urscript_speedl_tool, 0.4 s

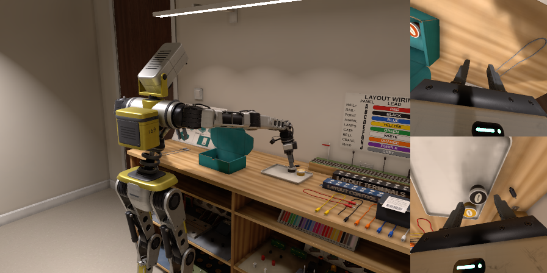R 471 592 1619, 23 97 -7, 29 0 96, 67. L -144 511 1874, 18 98 7, -80 10 59, 40. Base. Camera 647, 0 26 97, 100 1 0

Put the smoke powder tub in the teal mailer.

speedl(in_tool([0.014, 0.000, 0.053, 0.00, 0.00, 0.00]), a=5) # right
rq_move(100) # right
speedl(in_tool([0.000, 0.000, 0.000, 0.00, 0.00, 0.00]), a=5) # left
rq_move(163) # left
set_base([0.000, 0.000, 0.000])
